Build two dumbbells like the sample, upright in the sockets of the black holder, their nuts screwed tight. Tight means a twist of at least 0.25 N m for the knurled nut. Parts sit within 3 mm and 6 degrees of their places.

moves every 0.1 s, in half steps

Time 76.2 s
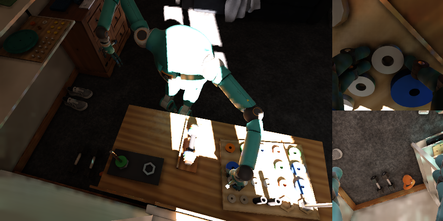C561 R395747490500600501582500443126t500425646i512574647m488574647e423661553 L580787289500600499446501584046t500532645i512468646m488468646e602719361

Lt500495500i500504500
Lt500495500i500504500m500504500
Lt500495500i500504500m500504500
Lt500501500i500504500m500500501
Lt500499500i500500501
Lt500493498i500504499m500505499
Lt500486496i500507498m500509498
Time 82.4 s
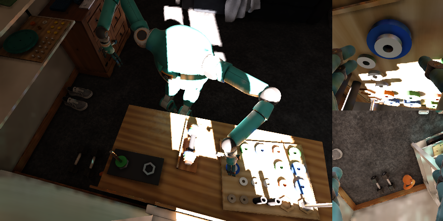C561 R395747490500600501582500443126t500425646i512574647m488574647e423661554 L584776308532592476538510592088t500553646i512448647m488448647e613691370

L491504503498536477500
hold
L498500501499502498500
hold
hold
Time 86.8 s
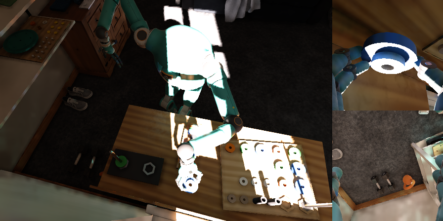C561 R395747490500600501582500443126t500425646i512574647m488574647e423661553 L515747281510587452595506531063t500543645i512460646m488466646e572716346

L397454496498532501500
L398456504498532501500
L400456510498532501500
L400454516500532500500
L402454522500532500500
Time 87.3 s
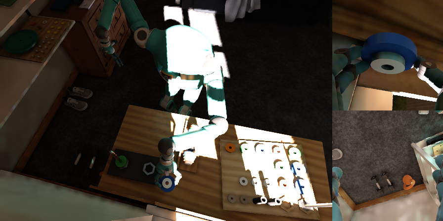C561 R395747490500600501582500443126t500425646i512574647m488574647e423661553 L486736282496587451600506501063t500543645i512460646m488466646e553711344

L402454530498532501500
L402454536498532501500
L404456540498532501500
L407456543498532501500
L410458546498532501500
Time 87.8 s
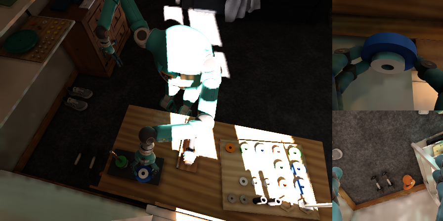C561 R395747490500600501582500443126t500425646i512574647m488574647e423661553 L462726291482587453596506474063t500543645i512460646m488466646e536706345

L410458551501530502500e441468514
L411458554501530502500e443468518
L412458558498532501500e441470520
L415460559498528501500e438468524
L417460559500522500500
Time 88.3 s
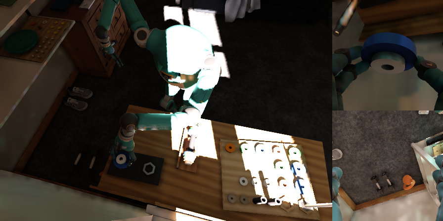C561 R395747490500600501582500443126t500425646i512574647m488574647e423661553 L435714308469586461584506446063t500543645i512460646m488466646e519697350

L420460556498516501500
L429466550498510501500
L448474539
L467480526500502500500
L483488512
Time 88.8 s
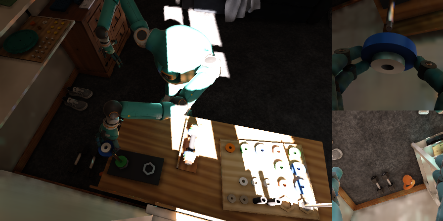C561 R395747490500600501582500443126t500425646i512574647m488574647e423661553 L420708318466586463580505440063t500543645i512460646m488466646e505690359

hold
hold
L503498501
hold
hold
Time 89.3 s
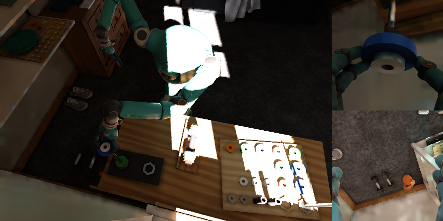C561 R395747490501600501582500443126t500425646i512574647m488574647e423661553 L420708318466586463580506440063t500543645i512460646m488466646e504689360

L501518502501500502500
L501540504501500504500
L503550501499500504500
L503544501499500504500
L501536502
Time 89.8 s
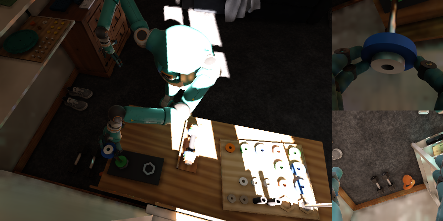C561 R395747490501600501582500443126t500425646i512574647m488574647e423661553 L420719318464585463580508441063t500543645i512460646m488466646e508698357

L501526502
L501526502
L501534502
L501552502
L501568502
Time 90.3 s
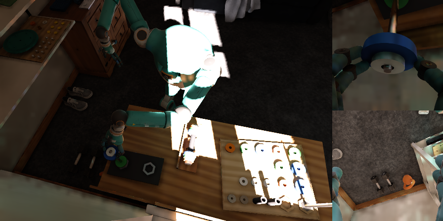C561 R395747490500600501582500443126t500425646i512574647m488574647e423661554 L420731319464585463580508441063t500543645i512460646m488466646e509705356

L503590501
L501602502
L501610502
L501606502e513552506
L501600502e511546507
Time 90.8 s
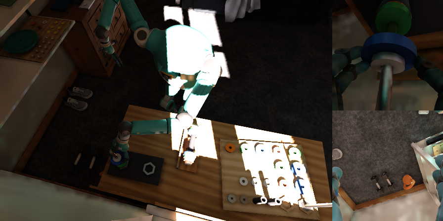C561 R395747490500600501582500443126t500425646i512574647m488574647e423661554 L420760319464585463580508440063t500543645i512460646m488466646e513720356

L501592502e508544510
L501568502e503534509
L501536502e502518506
L501512502e503506503
Le503500501
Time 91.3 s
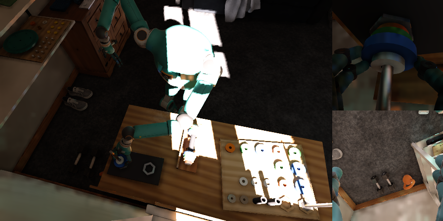C561 R395747490500600501582500443126t500425646i512574647m488574647e423661554 L420773319464585463580508440063t500543645i512460646m488466646e513728358

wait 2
L502502499t500480497i500519497m500513498
Lt500493500i500507500m500505500
Lt500501500i500499500m500499500
Lt500502500i500498500m500498500
Lt500503500i500497500m500496500
Lt500504500i500497500m500495500
Lt500509500i500491500m500482500
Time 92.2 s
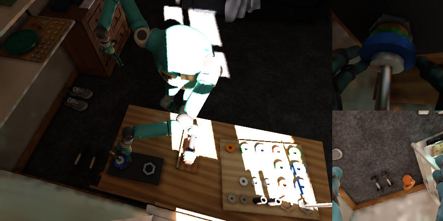C561 R396747490500600501582500443126t500425646i512574647m488574647e423661553 L420773319464585463580508440072t500548645i512455647m488463646e514728358

Lt500505500i500493500m500480500
hold
Lm500497500
Lm500502500
Lm500503500
L501496502m500502500
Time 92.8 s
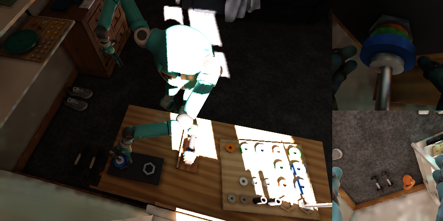C561 R395747490500600501582500443126t500425646i512574647m488574647e423661553 L420773319464585463580508440086t500552645i512449647m488448646e514728358

L510484511
L526468519501498502500
L553456519501492504500
L579452515503486508500
L596462496507476513500
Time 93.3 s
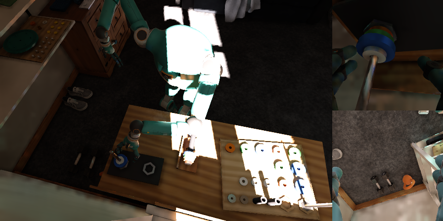C561 R395747490501600500582500443126t500425646i512574647m488574647e423661553 L434763323463584461584513447085t500552645i512449647m488448646e526729353

L601476475508466518500
L601488461510456524500
L597494451514448527500
L596498447515446531500
L596500447513446531500e589520507
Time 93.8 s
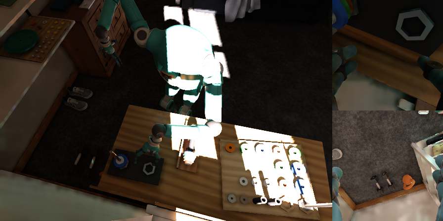C561 R395747490501600500582500443126t500425646i512574647m488574647e423661554 L461760311461579453592539490085t500552645i512449647m488448646e551735350

L599502449511444532500
L597502451512446534500
L598502453512446534500
L599500457512448534500
L602502458513448536500
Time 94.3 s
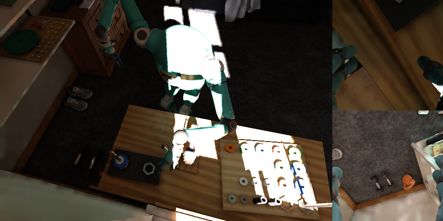C561 R395747490501600500582500443126t500425646i512574647m488574647e423661554 L488760298463573443566564538085t500552645i512449647m488448646e574741356

L602502458513448538500
L601500461513448538500
L602500464511448537500
L605502468511450537500
L604502470509450539500
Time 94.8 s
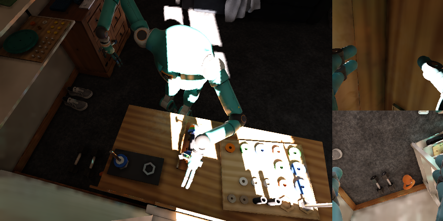C561 R395747490501600500582500443126t500425646i512574647m488574647e423661554 L517760288467567434514573567085t500552645i512449647m488448646e591747367

L605502472510450541500
L605502474510450541500
L606502476508452540500
L607502480508452542500
L608502481508452542500
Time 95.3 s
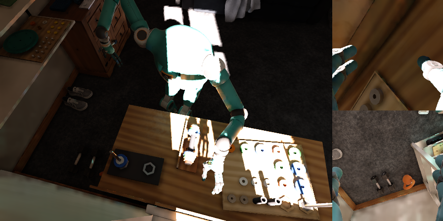C561 R395747490500600500582500443126t500425646i512574647m488574647e423661554 L546760281473562426455560566085t500552645i512449647m488448646e599756380

L607502484506452542500
L608502488506452542500
L606500488507452544500
L607500490505452545500
L607502492503454544500
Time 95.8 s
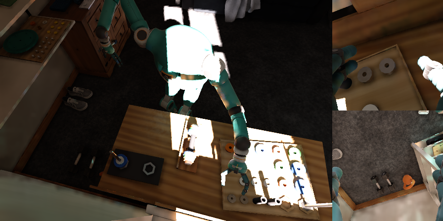C561 R395747490500600501582500443126t500425646i512574647m488574647e423661554 L576760278483557419411527538085t500552645i512449647m488448646e598763389

L610502493503458539500
L608500494502464535500
L606500495501472527500
L602500494502482518500
L585498496501490510500
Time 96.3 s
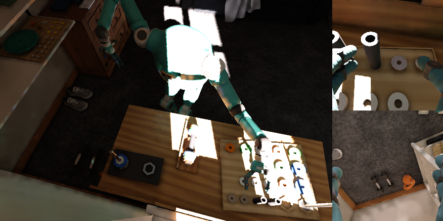C561 R395747490500600501582500443126t500425646i512574647m488574647e423661554 L605760276489555417401500513085t500552645i512449647m488448646e600763391

L560500496
L529500498500498500500
L508500499
hold
hold
L499500496t500497500i500504500m500504500
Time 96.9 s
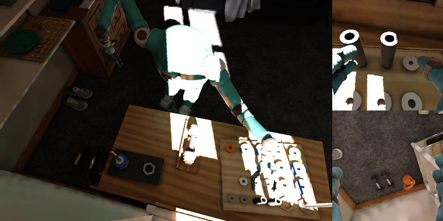C561 R395747490500600501582500443126t500425646i512574647m488574647e423661553 L611760275490555417401500512085t500552645i512449647m488449646e602761391

L497502492t500489500i500512500m500512500
L496502489t500489500m500512500
L497504486t500492500i500512500m500512500
L497504486t500495500i500511500m500511500
L497504486497500499500t500496500i500505500m500505500
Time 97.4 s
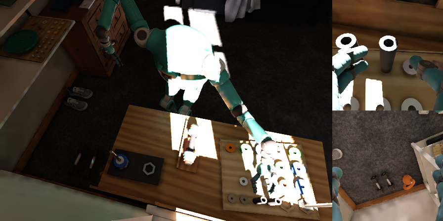C561 R395747490500600501582500443126t500425646i512574647m488574647e423661553 L610761272490554417401500512057t500540646i512466647m488465647e601760388

L497508486t500496500i500505500m500505500
L497512484t500495500
L497512480t500495500
L497514478t500498500i500502500m500502500
L498512482t500491498i500508498m500508498
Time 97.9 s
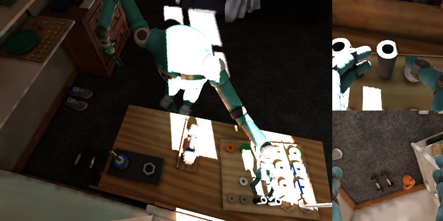C561 R395747490500600501582500443126t500425646i512574647m488574647e423661553 L609764268490554416401500512048t500534646i512469647m488468647e599759385

L499510485t500498500i500500499m500501500
L498508488i500498500
L499506490
L499504492
L500504494m500499500
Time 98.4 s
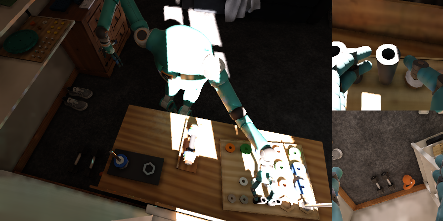C561 R395747490500600501582500443126t500425646i512574647m488574647e423661554 L609766264490554416401500512044t500532646i512470646m488470647e598758383

hold
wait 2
Lt500495500i500505500m500505500
hold
Lt500495500i500505500m500505500
Lt500495500i500505500m500505500
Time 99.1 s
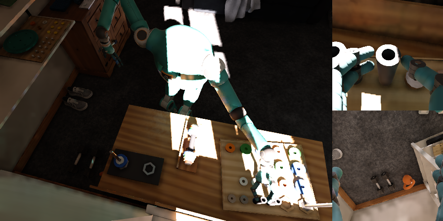C561 R395747490500600501582500443126t500425646i512574647m488574647e423661553 L609766264490554416401500512037t500528646i512473646m488473647e598758382

Lt500495500i500505500m500505500
Lt500495500i500505500m500505500
Lt500495500i500505500m500505500
Lt500499500i500501500m500501500
Lt500494498i500504499m500504499
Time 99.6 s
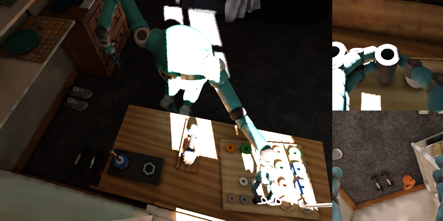C561 R395747490500600501582500443126t500425646i512574647m488574647e423661553 L609766264490554416401500512027t500523646i512479647m488478647e598758382

Lt500488495i500508497m500508497
Lt500484494i500511496m500511496
Lm500511496
Li500511497m500512497
hold
hold
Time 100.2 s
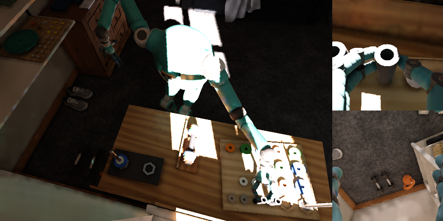C561 R395747490500600501582500443126t500425646i512574647m488574647e423661553 L609766264490554416401500512024t500521645i512479646m488479647e598758382

hold
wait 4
L500490500
L498470501
L486450503
L465436508500502500500
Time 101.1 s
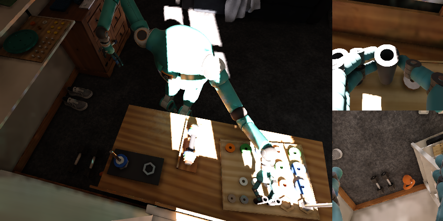C561 R395747490500600501582500443126t500425646i512574647m488574647e423661553 L609762264490554416401500512024t500521645i512479646m488479647e599757381

L441436514500506500500e504492494
L422440519500508500500
L412446522500512500500
L408450522501516502500
L408452522503518501500
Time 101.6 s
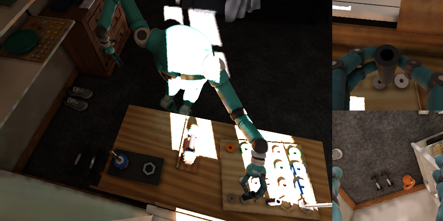C561 R395747490500600501582500443126t500425646i512574647m488574647e423661553 L587745270483554418402500521024t500521645i512479646m488479647e597756379

L408454522502520499500
L406456522500520500500
L406458522500520500500
L404456523500522500500
L405458525501522502500
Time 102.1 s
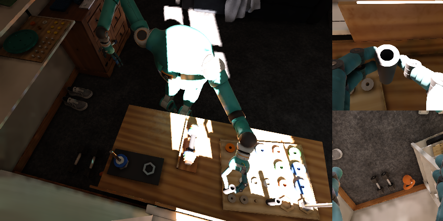C561 R395747490500600501582500443126t500425646i512574647m488574647e423661553 L561733276468555423408501539024t500521645i512479646m488479647e593753373

L405460525501522502500
L404460523500520500500
L404460523500520500500
L404462523502522499500
L404464523502522499500
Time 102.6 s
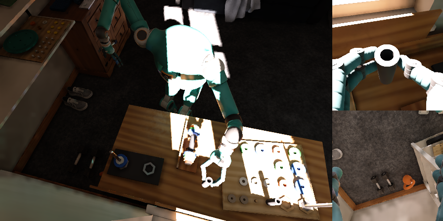C561 R395747490500600501582500443126t500425646i512574647m488574647e423661553 L534722283454555431417501556024t500521645i512480646m488479647e585748364

L402464524500520500500
L402466524501520502500
L402468524501520502500
L400470524500522500500
L400472524500522500500
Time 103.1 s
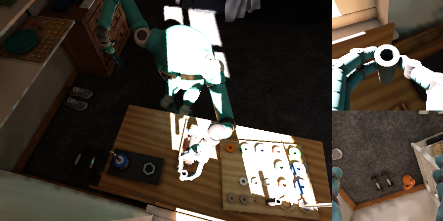C561 R395747490500600501582500443126t500425646i512574647m488574647e423661553 L509714289443556440428500569024t500521645i512480646m488479647e572741355

L400472524500520500500
L401474526500520500500
L401474526500520500500
L399476525501520502500
L399478525501520502500
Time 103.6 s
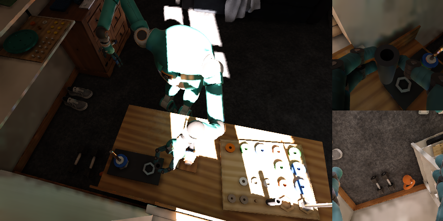C561 R395747490500600501582500443126t500425646i512574647m488574647e423661553 L479706297432556453444500583024t500521645i512479646m488479647e555734350

L399480525500522500500
L399480525500522500500
L399480525500520500500
L399482527500518500500
L399484527500516500500
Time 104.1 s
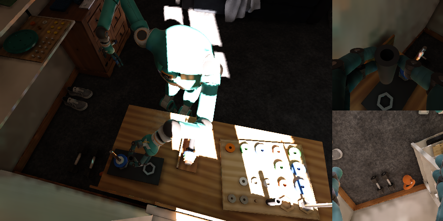C561 R395747490500600501582500443126t500425646i512574647m488574647e423661553 L450701304424557468461500592024t500521645i512479646m488479647e535725349

L399484525499512503500
L399484525499510503500i500511496m500512495
L412486522500506500500
L434488519
L462492511
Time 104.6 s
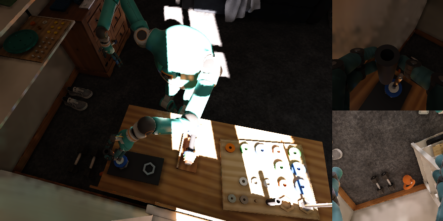C561 R395747490500600501582500443126t500425646i512574647m488574647e423661553 L427697310422557474468500595024t500521645i512480646m488480646e518716353

hold
L498500501
hold
L500500500
L497498510
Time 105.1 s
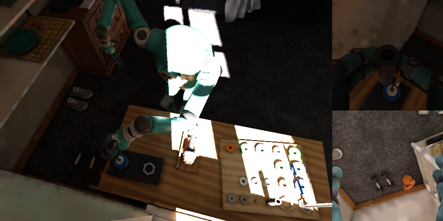C561 R395747490500600501582500443126t500425646i512574647m488574647e423661553 L424697310422556474468500595024t500521645i512480646m488480646e516716353

L489498529498500501500
L485504537
L486510532
L491516522
L497522510e508514499
